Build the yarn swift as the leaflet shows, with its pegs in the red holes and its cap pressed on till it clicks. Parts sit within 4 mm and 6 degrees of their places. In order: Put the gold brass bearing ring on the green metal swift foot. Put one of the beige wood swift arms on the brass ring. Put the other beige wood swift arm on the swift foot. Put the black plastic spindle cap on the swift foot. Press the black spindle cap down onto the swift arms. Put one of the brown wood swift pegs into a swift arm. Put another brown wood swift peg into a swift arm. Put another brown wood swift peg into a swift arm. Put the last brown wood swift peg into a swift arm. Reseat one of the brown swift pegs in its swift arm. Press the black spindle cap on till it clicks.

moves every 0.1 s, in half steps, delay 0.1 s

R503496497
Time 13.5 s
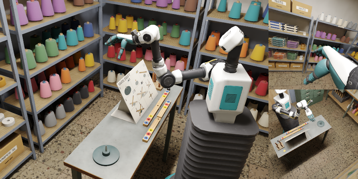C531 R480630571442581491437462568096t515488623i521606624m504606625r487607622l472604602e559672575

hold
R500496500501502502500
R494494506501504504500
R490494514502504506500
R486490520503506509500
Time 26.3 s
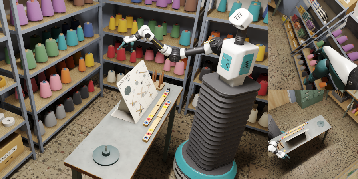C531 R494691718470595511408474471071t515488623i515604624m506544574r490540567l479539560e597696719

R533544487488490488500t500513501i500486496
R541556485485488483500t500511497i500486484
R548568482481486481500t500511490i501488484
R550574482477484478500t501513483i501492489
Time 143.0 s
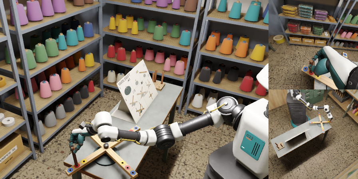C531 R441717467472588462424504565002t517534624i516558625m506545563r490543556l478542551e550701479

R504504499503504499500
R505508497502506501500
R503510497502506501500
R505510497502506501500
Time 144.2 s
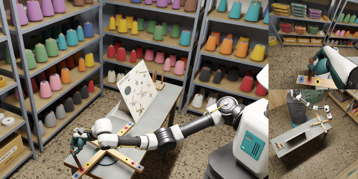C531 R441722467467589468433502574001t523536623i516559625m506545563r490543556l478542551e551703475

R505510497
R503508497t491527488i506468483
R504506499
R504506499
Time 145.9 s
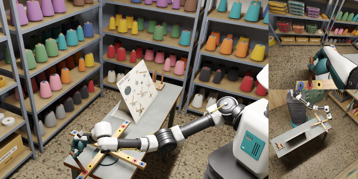C531 R442725466467589469435503576001t522536623i516560625m506545563r490543556l478542551e551703475

Rt494511496i503484494
Rt501500500i500501500
Rt500498500i500502500
Rt500496500i500504500
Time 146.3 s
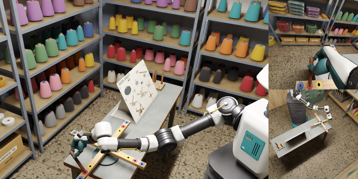C531 R442725467468589469435503576003t522535623i515561626m506545563r490543556l478542551e551703475

Rt496488500i500509499m500500502r500498502l500499501
Rt493487501i500510499m500500504r500498506l500498505
Rt494491501i500506500m500500506r500500505l500499504
Rt496497500i500501500m500500506r500500503l500499503
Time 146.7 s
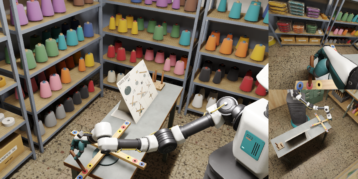C531 R442726467467589469435502576018t519525624i515570625m506545565r490541558l478540553e552704475

R505490497499500502500t498500500m500500506r500500502l500500502
R509482497498500506500m500499505r500500502
R509474497497500508500m500500502r500500502l501500502
R509470497496500507500m500499501r500500502
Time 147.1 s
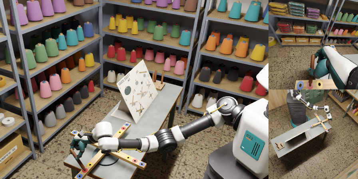C531 R442724466466589469435502576021t515522624i515572625m506544573r490541562l478540556e552705475

R508466494494500506500m500500501r500500502l500500502
R511466493494500504500l500500502
R508468494494500504500r500499501
R508470494496500505500r500499501
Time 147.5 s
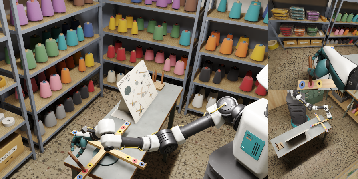C531 R443718465462586466435501576021t515522624i515572625m506544574r490541565l478540559e553706476

R512468502496500505500
R520464511
R523462518
R525460521
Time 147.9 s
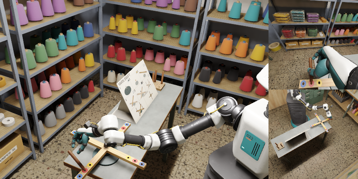C531 R445712466459584463435502576021t515522624i515572625m506544574r490540566l478539559e553707479

R518470515
hold
hold
hold
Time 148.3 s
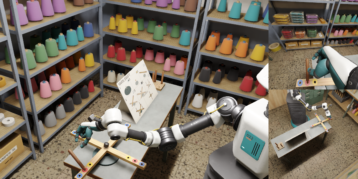C531 R449706469459584463435502576021t515522624i515572625m506544574r490540566l478539559e553707482

hold
hold
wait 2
R499488508496500494500t500497500i500502500
R496480520489500488500
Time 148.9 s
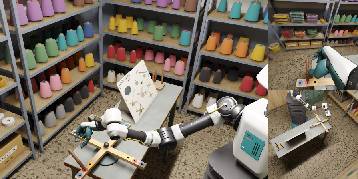C531 R448707469459584463435502576021t515522624i515572625m506544574r490540566l478539559e553707482

R492470531483500482500
R490466537480500478500
R489460540477500475500
R491462539475500475500
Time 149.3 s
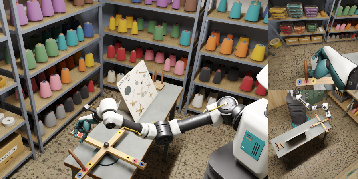C531 R446702474470583454436518575025t515519624i515574625m506544574r490540566l478539559e548698485

R493466534479502480500
R496474526486502485500
R500484513492500491500
hold
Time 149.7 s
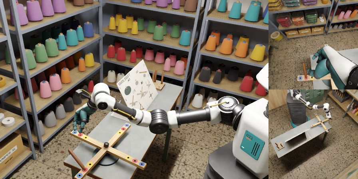C531 R444696481482579441441539571025t515519624i515574625m506544574r490540566l478539559e542683488

R504496499
hold
hold
B499496503
B497489509
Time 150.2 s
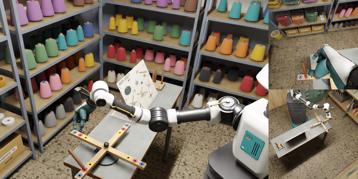C531 R444695482483579440441541570025t515519624i515574625m506544574r490540566l478539559e542682488

B496480516
B494473522
B493467526
B492462530
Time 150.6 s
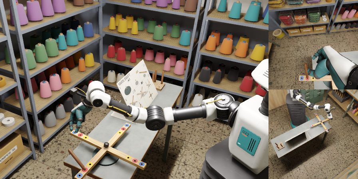C531 R439695479486579440438541567025t515519624i515574625m506544574r490540566l478539559e537682491

B492460532
B491458534
B491458534
B492460533
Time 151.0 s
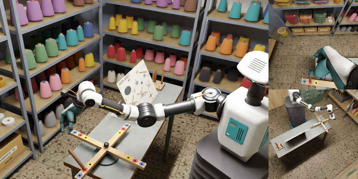C531 R430695475493579439431540560025t515519624i515574625m506544574r490540566l478539559e527682496

B493463530
B493468526
B494475520
B496482515
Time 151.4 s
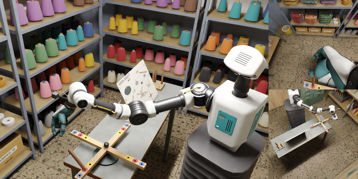C531 R423695471498579438426541554025t515519624i515574625m506544574r490540566l478539559e517682499

B498490509
hold
hold
hold
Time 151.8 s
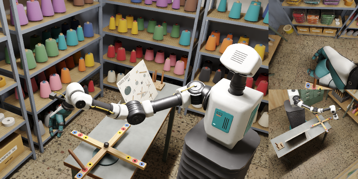C531 R421695469499579438425540552025t515519624i515574625m506544574r490540566l478539559e514682500

hold
hold
R512508508496500495500
R524522511493500488500
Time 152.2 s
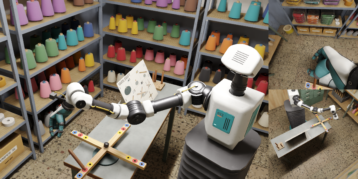C531 R422695469500578438425541552025t515519624i515574625m506544574r490540566l478539559e514682500

R539540521489500481500
R548552529485502476500
R554558534484502473500
R554558534483500472500
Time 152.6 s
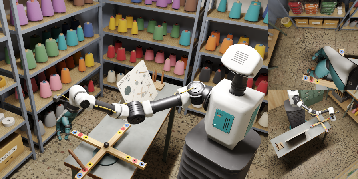C531 R430705473510572431433556549025t515519624i515574625m506544574r490540566l478539559e514689510

R546548528485500476500
R533532519489500483500
R521516509494500491500
hold
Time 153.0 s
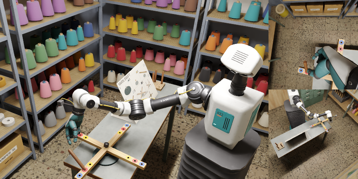C531 R438714478520563425443569543025t515519624i515574625m506544574r490540566l478539559e517696525

hold
hold
hold
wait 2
R503506488501500498500
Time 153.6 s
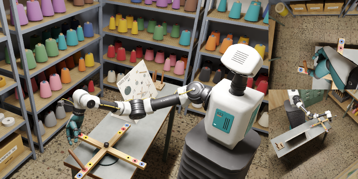C531 R438715478520563425443570543025t515519624i515574625m506544574r490540566l478539559e517696526

R503518473501500496500t500505500i500496500
R503522463501498496500
R502520465t500501500i500499500
R500514471t500504500i500497500m500500499
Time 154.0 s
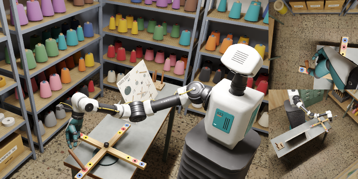C531 R438718474522562425445571543020t515523624i515571625m506544574r490540566l478539559e517697521

R501506481t500501500i500498500m500499500
R502500489500500500500t500504499i500496499
Rt499500500i499500500m500500501
Rt500504499i500496499m500500499r500500499
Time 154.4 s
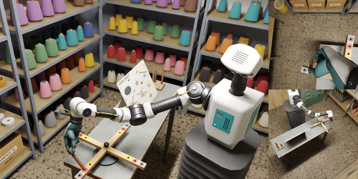C531 R438721469523562425445571543016t515525624i516569625m507543574r490540566l478539559e517697515

Rt500502501i500498501m500501500r500500501
Rt500503501i500497501r500500501
Rt500502501i500497501m500500501
Rt500505500i500494500
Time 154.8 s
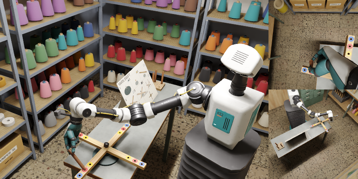C531 R438721469523562425445572543012t515528625i515566626m507544574r490540566l478539559e517697515

Rt500505500i501493500
Rt500505500i501493500
Rt500505500i501493500
Rt500504498i500495498r500500499
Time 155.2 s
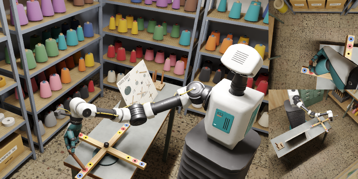C531 R438721469523562425445572543005t515532625i516560626m507543574r490540566l478540559e517697515

Rt500510497i501490496m500500497r500500497l501500498
Rt501515495i502486494
Rt502515495m500500497r500500497l501500497
Rt502514496i502488496m500500497r500500497
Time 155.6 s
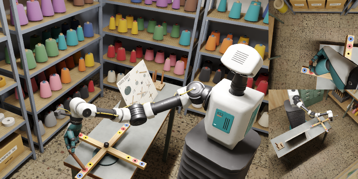C531 R438721469523562425445571543003t515533624i516558626m507544572r490540564l479540557e517697515

Rt501509498i501492498m500500497r500500497l500500498
Rt501507498i501493498m500500497r500500497l500500498
Rm500500497r500500497l500500498
R504494501m500500497r500501498l500501498
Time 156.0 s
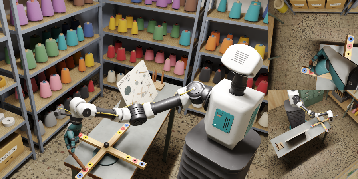C531 R438721469523562425445571543003t515533624i516559626m507544568r490540560l479540555e517697515

R506492499502500504500
R509488497504500508500
R514486493508500513500r499501499
R517482489512500518500
